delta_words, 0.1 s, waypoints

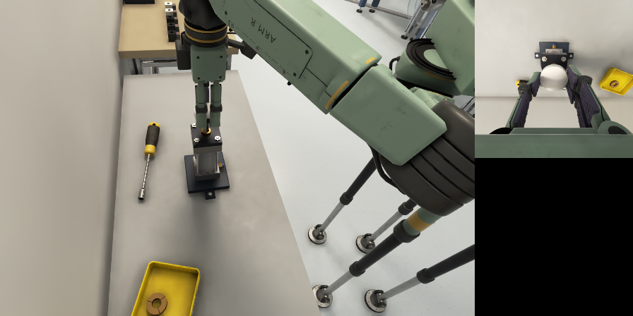R -30 371 414, 0 100 0, 20 0 -98, 45. Base. Camera 584, 6 78 62, 100 -8 0

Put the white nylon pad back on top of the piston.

R down 2 close 7 B500500500
